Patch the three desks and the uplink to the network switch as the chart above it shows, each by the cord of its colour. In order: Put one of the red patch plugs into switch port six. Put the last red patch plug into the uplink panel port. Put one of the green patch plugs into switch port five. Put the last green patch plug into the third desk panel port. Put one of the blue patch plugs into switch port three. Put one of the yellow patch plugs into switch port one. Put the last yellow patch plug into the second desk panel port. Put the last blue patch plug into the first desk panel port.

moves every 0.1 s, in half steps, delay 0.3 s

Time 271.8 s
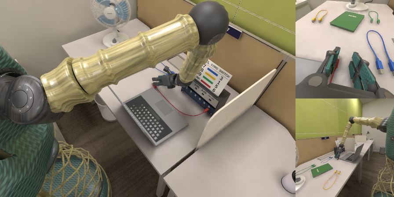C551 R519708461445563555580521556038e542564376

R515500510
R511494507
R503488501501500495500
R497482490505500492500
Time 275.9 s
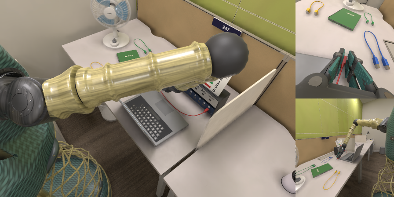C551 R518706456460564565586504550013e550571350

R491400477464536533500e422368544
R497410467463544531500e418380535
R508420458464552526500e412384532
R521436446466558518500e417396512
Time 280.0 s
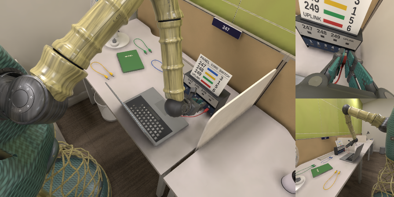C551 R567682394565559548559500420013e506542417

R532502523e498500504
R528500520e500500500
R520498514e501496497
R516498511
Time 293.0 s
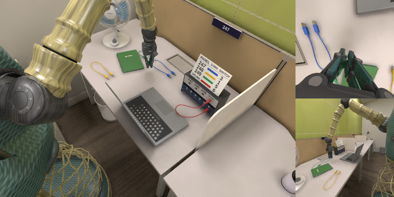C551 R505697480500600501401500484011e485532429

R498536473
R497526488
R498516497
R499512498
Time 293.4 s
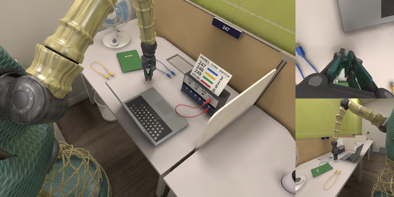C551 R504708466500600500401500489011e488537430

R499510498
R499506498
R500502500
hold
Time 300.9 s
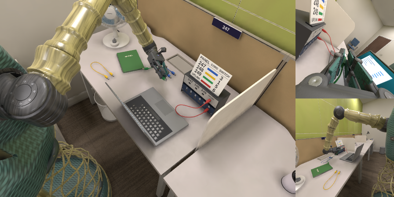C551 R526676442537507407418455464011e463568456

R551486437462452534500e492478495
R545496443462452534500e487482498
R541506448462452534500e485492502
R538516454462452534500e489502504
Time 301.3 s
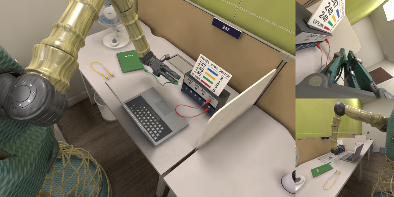C551 R539670426566496425447427457011e460561455

R535524461462450534500e494510506
R531534465462452534500
R528544469462452534500
R524556474462452534500e516538507
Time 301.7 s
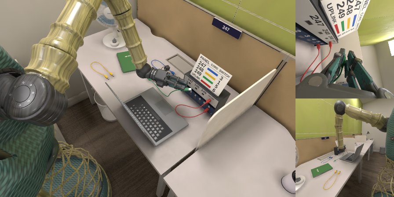C551 R548672416589498454482407469011e458559455

R522568475465454535500e532544502
R523578477467460531500e540554502
R523582480473466525500e544564499
R519574484482476517500e541560499
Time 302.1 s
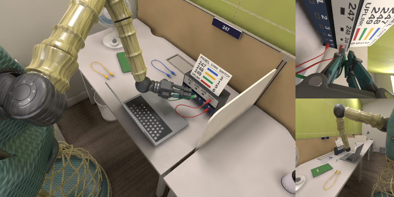C551 R555684409598516489516401499011e461568457

R515558486490486511500e533554497
R509532492496494505500e520530498
hold
hold
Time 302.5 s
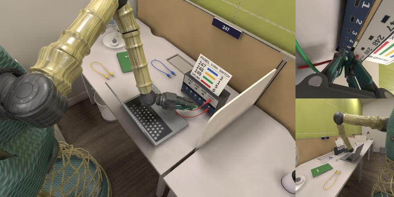C551 R559698406596528503527405516011e468579457

hold
hold
hold
hold
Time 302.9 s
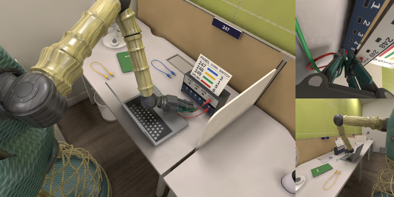C551 R560701405596529504528406518011e470582456

hold
hold
hold
hold
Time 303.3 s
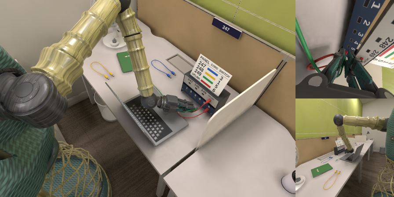C551 R560701405596529504528406518011e470582456

hold
hold
hold
hold
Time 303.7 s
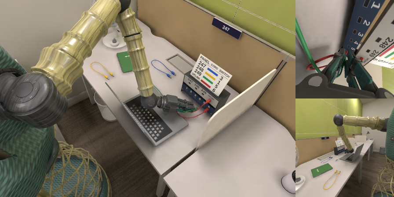C551 R560701405596529504528406518011e470582456

hold
hold
hold
hold
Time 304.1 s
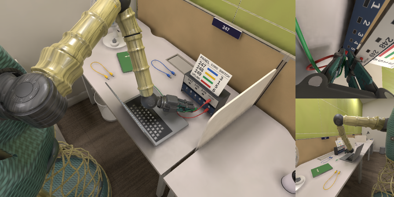C551 R560701405596529504528406518011e470582456

hold
hold
hold
hold
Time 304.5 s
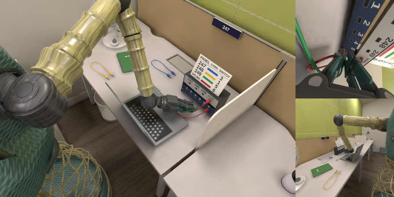C551 R560701405596529504528406518011e470582456

hold
hold
hold
hold
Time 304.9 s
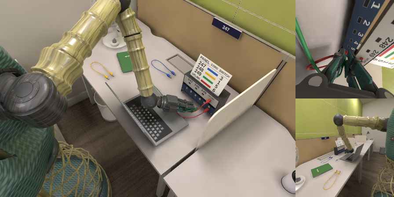C551 R560701405596529504528406518011e470582456

hold
hold
hold
hold
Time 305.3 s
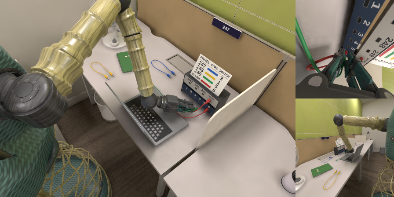C551 R560701405596529504528406518011e470582456

hold
hold
hold
hold
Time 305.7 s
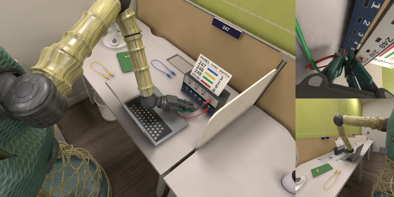C551 R560701405596529504528406518011e470582456

hold
hold
hold
hold
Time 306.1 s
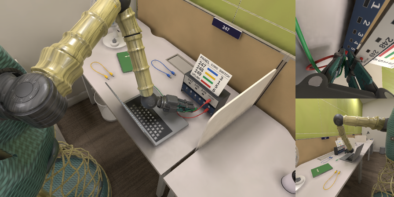C551 R560701405596529504528406518011e470582456

hold
hold
R510504506504494495500
R523510512507488489500
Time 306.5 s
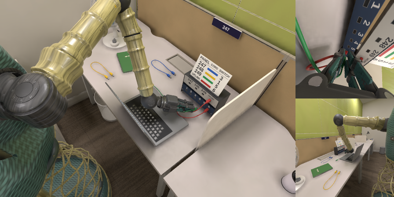C551 R560701405596529504528406518011e470582456

R533514516508484486500
R533512516511484487500
R525506515508488490500
R519502512
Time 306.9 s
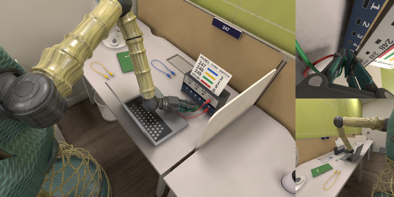C551 R563703407596524510522404516011e471586456

R514500512501498497500e510500497
R512502509e510498497
R509502507
R505504504
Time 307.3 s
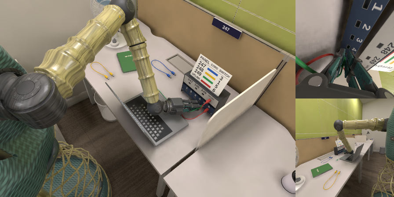C551 R569704410597518518516402513011e474595456

R505504504
hold
hold
R503502501
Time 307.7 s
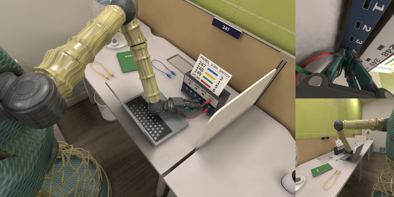C551 R570704411597517518515402513011e475595456

R503502501499500503506
R503504501502500503500
R503504501503498505507
R503506501506498506500
R504506502506500506500
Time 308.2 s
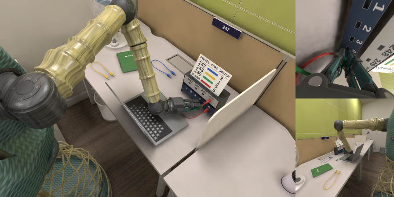C551 R570704411597517517515402512011e475595456

R505506504506500506500
R508504505
R508504505502500503500
hold
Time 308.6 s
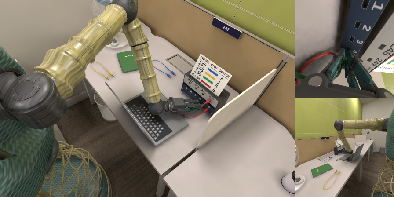C551 R570705411596519519518402508012e477594455

hold
hold
R504504502499492503500
R503504501501484502500
R501504497501480502500
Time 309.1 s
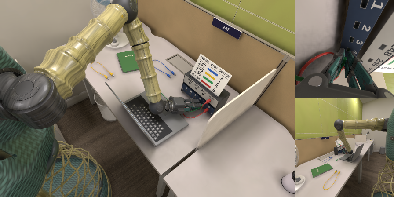C551 R571705411596519519518402507012e477593454

R498504497501482502490
R499504498501490502500
hold
R502504503499502503500
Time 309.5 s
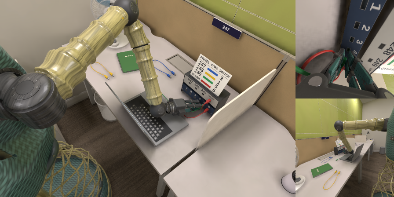C551 R571705411594519527518402508013e478596454

R504504507499504503500e505488497
R510504508
R513504511499498503500
R516504511
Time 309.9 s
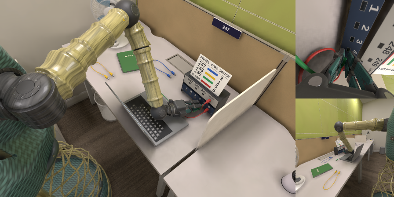C551 R571705411593519530517402508012e479597454

R516506511501496502500
R515506510
R516506511
hold
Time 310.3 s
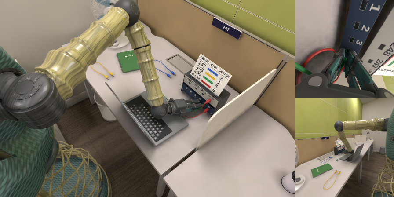C551 R572705411594519529518402508012e479597454

hold
R512506509
R508504505499498503500
R503504501
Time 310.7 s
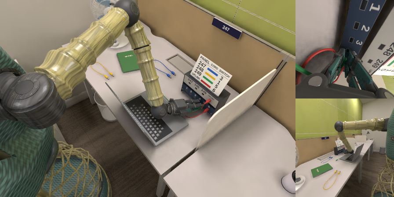C551 R572705412594519529517402508012e479597454

R497504499499500503500
R496504498
R493504497
hold
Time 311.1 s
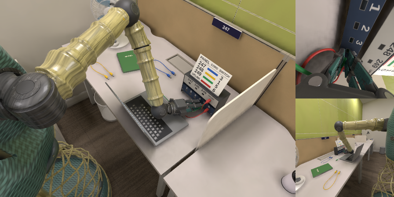C551 R572705412594519529517402508012e479597454

hold
R500500500500500500500
hold
hold
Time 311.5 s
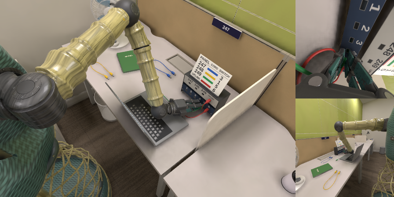C551 R572705411594519530517402508012e479597454

R500500500
R500500500500500500500
hold
hold
hold
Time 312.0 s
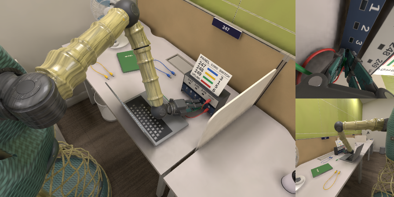C551 R572705411594518530517402508012e479597454

R500500500500500500510
R500500500500500500508
hold
hold
hold
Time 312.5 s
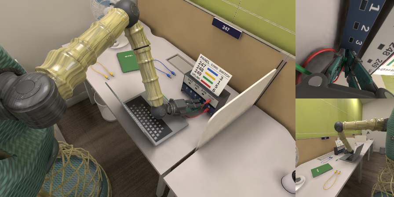C551 R572705411594518530516402508013e479598454

hold
R483496494499500505500
R465492488499502505500
R451482487498504504500
R443472490494506506500e468458509
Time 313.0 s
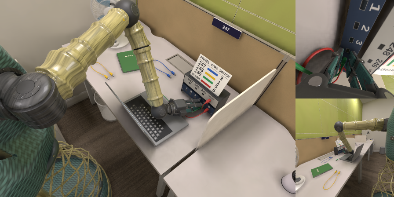C551 R571705411594518529517402508020e478597454

R439462499490512511500e459418510
R440458505485520518500
R446460518480526528500
R449466528475528536518
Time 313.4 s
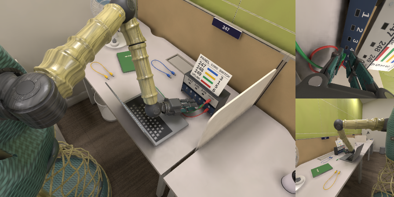C551 R562702409594523527521403510020e474591456

R453472535474526543500
R455478538478522548500
R457482542483514554500
R457484544488508558500
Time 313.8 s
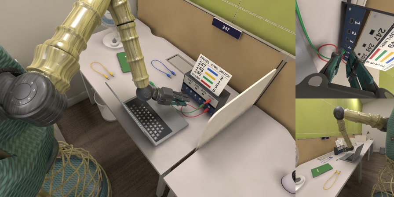C551 R549693413589546503544412519028e457558455

R459488548493502562500
R458490551499496566500
R458492551507490566500
R460494550513486565500e627420385
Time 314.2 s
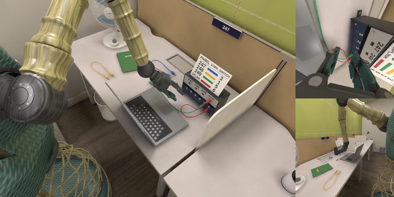C551 R541690420568572490572435522038e452541449

R466496548519480559500e636444380
R466498548524478553500e636466384
R467500545529476548500e635486387
R469502546532476546500e633506391
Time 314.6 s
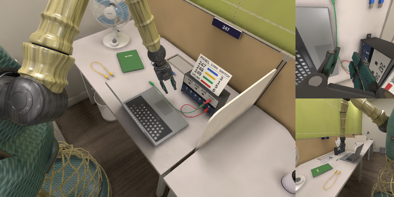C551 R531688432524597497593477528038e475520424

R470506543537474543500e623526401
R473508541539476538500e619540406
R474510539538478533500e621552398
R477512535540478528500e622568392
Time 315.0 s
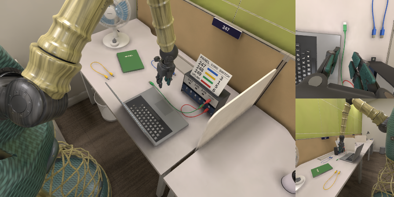C551 R524689441493599516592500540038e495518408

R477514532540478525500e616582394
R477522535538480521500
R477534535537484520500
R479538531531488514500
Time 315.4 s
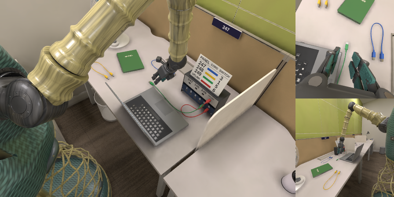C551 R518691449466586537582508557038e519529388

R486536523524492509500
R491524512513496506500
R496510505
R497500502502500499500
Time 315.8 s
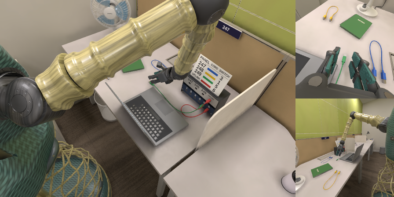C551 R513698457448567553573502569038e540553371

hold
hold
hold
hold
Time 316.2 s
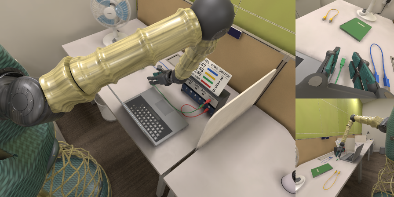C551 R512700458446564555572500570038e541556370

hold
hold
R498500501500500500496
R498506504500502500500
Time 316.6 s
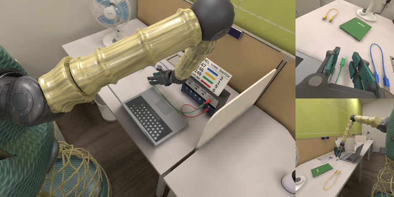C551 R512700458446564555572500570038e541556370

R493512509500504500492
R491518512500506500500
R490520515502506499496
R491520512502506499500
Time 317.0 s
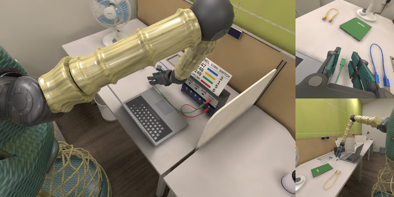C551 R512701458447564555572501569031e542558370

R492516510500506500500
R495514503
R497514502
R500512500
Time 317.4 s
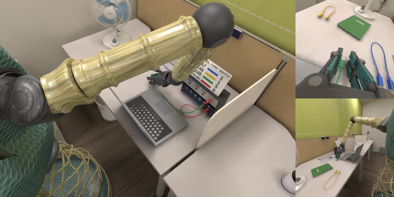C551 R510705461449564558575500566022e544563370

R501510502
R506504506
R508500509
R512498512
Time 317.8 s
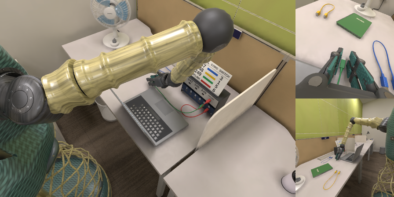C551 R510709461450564558576500565022e544566370

R514498508
R513500499
R508500490
R505500488
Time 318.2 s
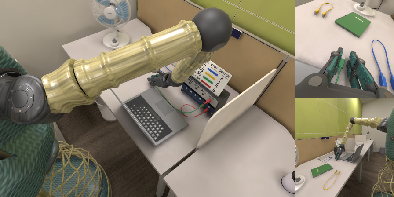C551 R512709463450564558576500565022e544566373

R501500490
R500502496
R499504498
R500504500500500500490
